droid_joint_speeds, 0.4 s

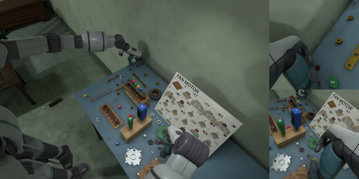R joints 24 53 -4 108 78 -91 -10, 535 -384 228, -30 7 -95, 76 62 -20, 15, tips 24 33 133, 26 83 135, 8 54 93. L joints 60 38 -61 61 70 -40 -12, 848 311 20, 3 -1 -100, -90 44 -3, 15, tips 24 -34 133, 26 -83 135, 8 -54 93. Torso joints 561. Base. Camera 287 -554 999, 32 53 -79, 84 -55 -2

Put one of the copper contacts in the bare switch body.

[0.00, 0.00, 0.00, 0.00, 0.00, 0.00, 0.00, 0.87, 0.000, 0.000, 0.000, 0.000, 0.000, 0.000, 0.000, 0.000, 0.000, -0.01, -0.05, 0.00, -0.06, 0.00, 0.02, -0.02, 0.88, 0.000, 0.000, 0.000, 0.000, 0.000, 0.000, 0.000, 0.000, 0.000, 0.000, 0.000, 0.000, 0.000]
